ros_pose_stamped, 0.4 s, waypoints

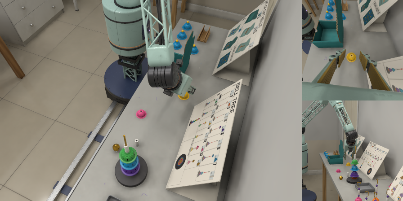R 537 -469 91, 11 60 -79, 98 -18 -1, 62. Base. Camera 680 -1186 935, -24 55 -80, 92 39 -1
pose: {position: {x: 0.5366, y: -0.4695, z: 0.0906}, orientation: {x: -0.728, y: -0.603, z: -0.247, w: 0.210}}
gripper: {position: 0.0617}
base: {forward: 0.0000, left: 0.0000, turn_left: 0.000}

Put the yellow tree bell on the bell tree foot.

pose: {position: {x: 0.5390, y: -0.4525, z: 0.0388}, orientation: {x: -0.722, y: -0.609, z: -0.250, w: 0.213}}
base: {forward: 0.0001, left: 0.0000, turn_left: 0.000}
